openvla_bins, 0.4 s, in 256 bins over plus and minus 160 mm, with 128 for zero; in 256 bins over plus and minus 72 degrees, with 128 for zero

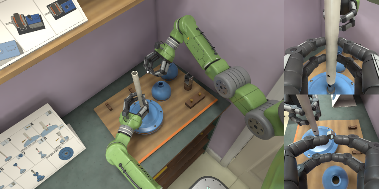R 36 -96 904, -58 77 26, -60 -62 51, 7, tips 18 -12 130, 18 12 131, -18 6 131, -18 -6 131. L -9 15 861, 34 -80 50, 93 22 -29, 15, tips 19 15 146, 18 -16 146, -18 -16 146, -18 16 145. Base. Camera 1786, -12 -56 -82

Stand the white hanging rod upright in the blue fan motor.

128 128 128 128 128 128 0 128 128 128 128 128 128 128 128 128 128 128 128 132 143 149 128 128 128 1 128 128 128 128 128 128 128 128 128 128 128 128 128 128 128
